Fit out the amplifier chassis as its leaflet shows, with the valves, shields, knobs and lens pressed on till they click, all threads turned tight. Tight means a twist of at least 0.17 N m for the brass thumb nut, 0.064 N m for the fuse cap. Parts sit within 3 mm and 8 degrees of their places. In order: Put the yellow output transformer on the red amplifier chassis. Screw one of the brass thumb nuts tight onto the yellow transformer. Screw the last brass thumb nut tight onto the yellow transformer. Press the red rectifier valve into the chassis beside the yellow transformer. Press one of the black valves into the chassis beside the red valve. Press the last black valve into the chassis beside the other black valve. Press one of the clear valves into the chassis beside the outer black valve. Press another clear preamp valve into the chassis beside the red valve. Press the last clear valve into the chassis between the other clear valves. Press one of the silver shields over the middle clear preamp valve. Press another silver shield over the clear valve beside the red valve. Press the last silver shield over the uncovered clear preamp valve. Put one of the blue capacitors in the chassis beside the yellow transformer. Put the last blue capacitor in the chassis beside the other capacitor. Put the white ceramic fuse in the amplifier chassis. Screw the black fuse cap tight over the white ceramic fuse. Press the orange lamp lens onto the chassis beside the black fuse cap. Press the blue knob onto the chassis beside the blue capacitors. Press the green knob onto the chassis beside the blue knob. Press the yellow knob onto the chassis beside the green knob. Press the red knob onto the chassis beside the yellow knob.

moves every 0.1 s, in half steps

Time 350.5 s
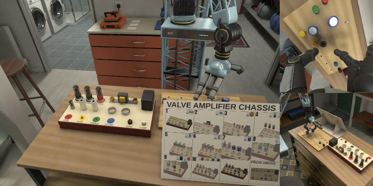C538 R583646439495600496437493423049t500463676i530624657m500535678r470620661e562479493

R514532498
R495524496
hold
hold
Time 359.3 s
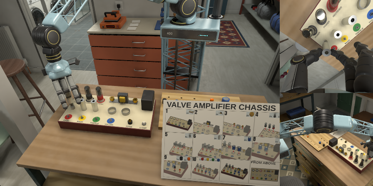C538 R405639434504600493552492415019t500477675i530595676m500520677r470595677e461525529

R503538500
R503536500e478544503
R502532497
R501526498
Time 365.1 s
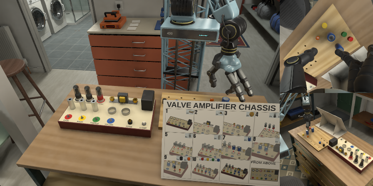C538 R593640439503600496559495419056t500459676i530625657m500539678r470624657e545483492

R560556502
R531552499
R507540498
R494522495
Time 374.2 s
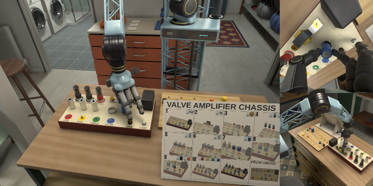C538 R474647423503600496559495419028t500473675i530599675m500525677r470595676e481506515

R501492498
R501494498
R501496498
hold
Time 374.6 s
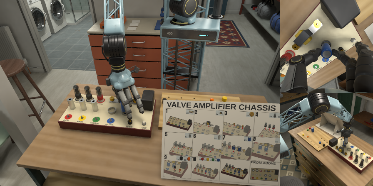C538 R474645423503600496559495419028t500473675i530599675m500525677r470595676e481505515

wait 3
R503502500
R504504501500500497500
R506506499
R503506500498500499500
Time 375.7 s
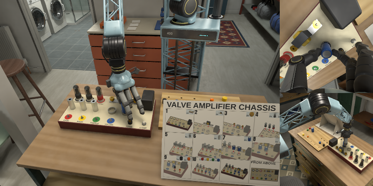C538 R475648423504600495559494419028t500473675i530599675m500525677r470595676e480506515

R503512500
R503512500
R503514500
R503514500
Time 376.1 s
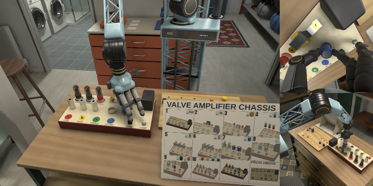C538 R475650423504600495559494419028t500473675i530599675m500525677r470595676e480507514

R501510498
hold
Rt500517495i500499500m500472489
hold
Ri500498500
Rt500509497i500499500m500485495
R503502500t500500499i500501500m500499500
R503500500t500499500m500501500
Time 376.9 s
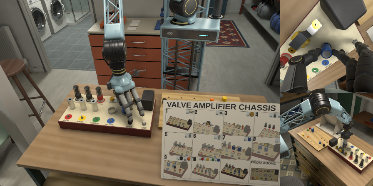C538 R475650423504600495559494419032t500471675i530598675m500526678r470595676e480508514

hold
R502498497t500499500
Rm500500499
R503490500t500495500i500502499m500505500r500502499
R503478500t500490500i500514492m500510500r500514493
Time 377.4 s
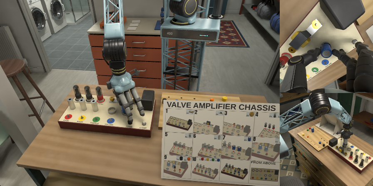C538 R475649423504600495559494419035t500470675i530598675m500528677r470595676e480507514

R506456499t500489500i500516490m500511500r500520489
R516436500i500515490m500507500r500519488e496476537
R540430498i500513490m500503501r500515489
R568440498i500511492r500510492
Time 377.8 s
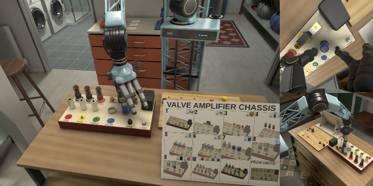C538 R478637423504600495559493419055t500459675i530617663m500538678r470617663e484500518

R595462494i500507494r500507495
R606484495t500500501i500503497
R608500496i500502498
R608510496i500505496r500501499e522490489
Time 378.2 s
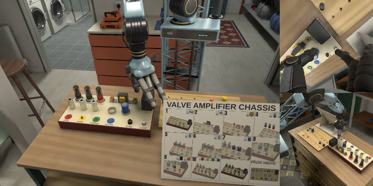C538 R499631422504600495559494420056t500459676i530621661m500538678r470624657e494492515

R609516498e520494485
R609518498i500502498e522494482
R609518495e526494480
R609520495e527496478
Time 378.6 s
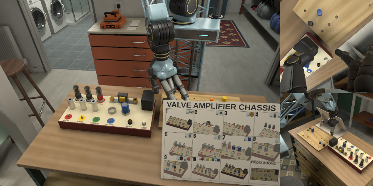C538 R521634422504600495559494419056t500459676i530624657m500538678r470625657e503490508

R609518498e527496478
R609516498e530496478
R608518496e533498478
R609518495e534500476
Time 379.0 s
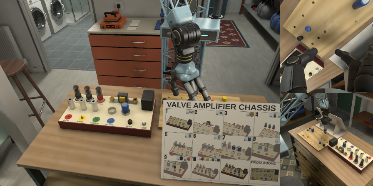C538 R544638421504600495559494419056t500459676i530624657m500538678r470625657e514489499

R609518498500500500500e534500476
R609518498e536500477
R608518496e539502477
R608518496e539504477
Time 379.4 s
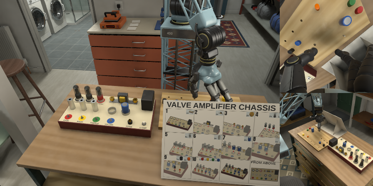C538 R567641420504600496559494419056t500459676i530624657m500538678r470625657e527490491

R608518496500500500500e540504478
R608518496e543506478
R601522496e539506480
R585528496e531510481
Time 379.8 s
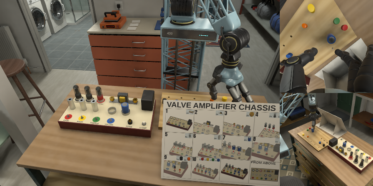C538 R589644420503600496559495419056t500459676i530624657m500538678r470625657e540493482

R558532498e516510487
R527532498e499508494
R505524497e486502502
R497516498e481496508
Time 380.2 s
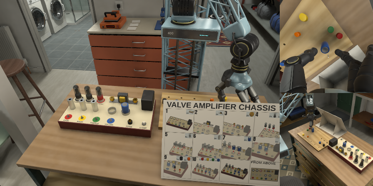C538 R597650420503600496559495419056t500459676i530624657m500538678r470625657e545497478

Re481492511
R495506496
hold
hold
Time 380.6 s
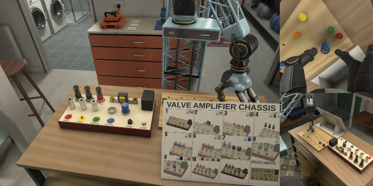C538 R597651420504600496559494419056t500459676i530624657m500538678r470625657e543497478

hold
hold
R498504496
hold
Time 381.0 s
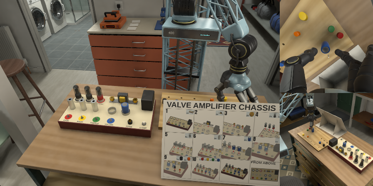C538 R596651420504600496559494419056t500459676i530624657m500538678r470625657e543497478

R502504497
hold
hold
R507514498500500503500t500502500m500498500
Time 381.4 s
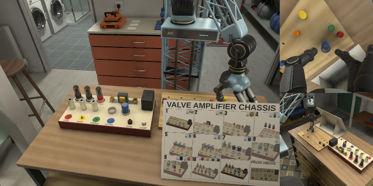C538 R595651419504600496559494419056t500459676i530624657m500538678r470625657e544497478

R507526501t500505500m500495500
R508534499500500503500t500508500m500492500
R501534498t500511500m500490500
R500530497t500512500m500489500
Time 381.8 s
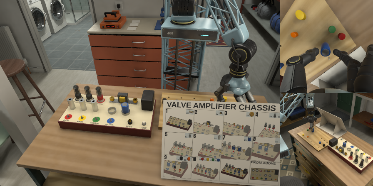C538 R596656420502600496559495419042t500466676i530624657m500531678r470625657e547500475

R497524498t500503499m500496499r500499501
Rt500508497i500496503m500488496r500495504
R495506496t500514495i500493506m500479492r500493506
Rt500515495i500492506m500477492r500492506
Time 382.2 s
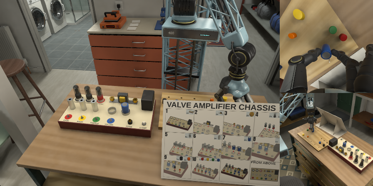C538 R596659420502600496559495419029t500472675i530621660m500524677r470621660e547501474

Rt500516495i500492506m500477492r500492506
Ri500492506m500477491r500492506
R500500497t500517495i500492505m500476491r500492505
R500486497t500517494i500492505r500492505
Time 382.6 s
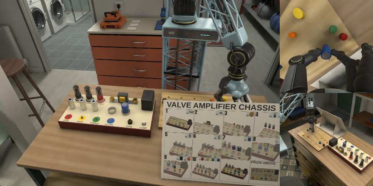C538 R596659420503600496559495419027t500473675i530611668m500523677r470611667e546501474

R494468498i500492505m500475490r500492505
R475450503500502500500t500517494i500492505m500474490r500492505
R450444508500504500500t500518494i500492505r500492505e448450558
R426450513500506500500i500493503m500473489r500492504e436452564
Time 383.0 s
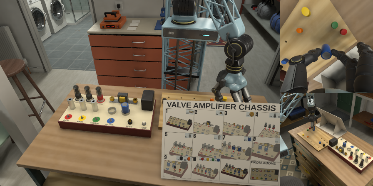C538 R590649421503600495558495419027t500473675i530601674m500524677r470601673e541494481

R409462514502508501500e432456566
R402472517502508501500
R398478516502508501500i500498501r500498501
R399480517503506500500
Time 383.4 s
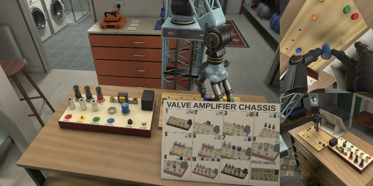C538 R569641425502600495553495415027t500473675i530596676m500524677r470596676e530487492

R402480517503506500500
R404478515500508500500
R405478514499508502500e434482567
R397478510500508503500e433488564
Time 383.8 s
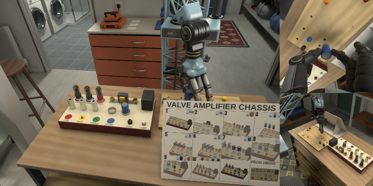C538 R548636428502600495549494413027t500473675i530595676m500524677r470595676e520483503

R394480508502508501500
R397480505502508501500
R398478503502508501500
R399478501502508501500
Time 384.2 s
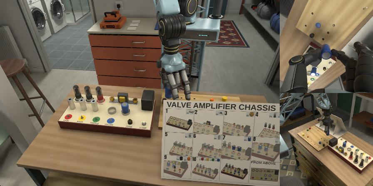C538 R525631430502600495544495410027t500473675i530595676m500524677r470595676e511482513

R396478499500508500500
R396480496500508500500e440512549
R397478492500508500500e439516544
R397480492502508501500e444518538
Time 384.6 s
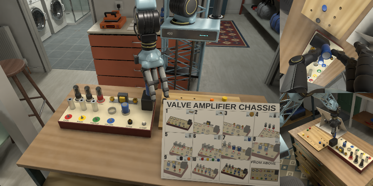C538 R503626430502600495538495408027t500473675i530595676m500524677r470595676e502483520

R395482490502508501500
R396486489499508502500
R398492487499508502500
R398508487502508501500
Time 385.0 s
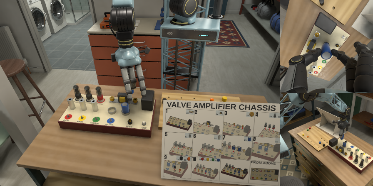C538 R480622428502600495533495406027t500473675i530595676m500524677r470595676e495487524

R400526487502508501500e437552506
R413552490499506502500
R432572492499504502500
R458582495
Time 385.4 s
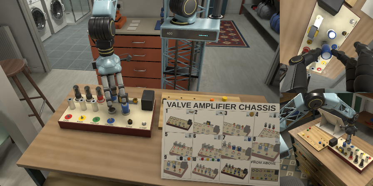C538 R461631426502600496529495404027t500473675i530595676m500524677r470595676e485497521

R481578495500502503500
R496556499
R501534498
R504518498
